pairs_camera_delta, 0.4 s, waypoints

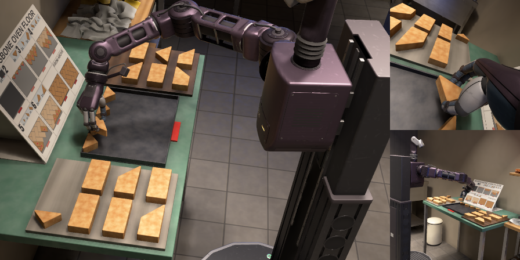R -278 -19 1511, 11 80 59, -41 58 -71, 32, tips 13 16 105, 20 61 105, 6 61 105, -9 36 47, -18 35 43. Base. Camera 1876, 8 -75 -65

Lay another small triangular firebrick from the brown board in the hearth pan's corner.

position x=+1 y=+37 z=-23 rotation rx=+0.9 ry=-12.5 rz=-12.4 grip=-15 thumb thumb_x=+1 thumb_y=+12 thumb_z=-2 index index_x=-1 index_y=-6 index_z=-1 middle middle_x=+0 middle_y=-6 middle_z=-2 ring ring_x=+0 ring_y=-1 ring_z=+0 little little_x=+0 little_y=+0 little_z=+0 | base forward=+0 left=+0 turn_left=+0.0
